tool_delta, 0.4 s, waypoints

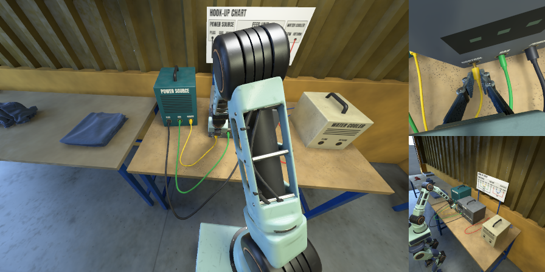R 72 593 572, 3 91 41, 100 0 -7, 19. Base. Camera 663, 0 72 69, 100 0 0

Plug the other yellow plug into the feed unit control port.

R505500504500500501481 B500500500
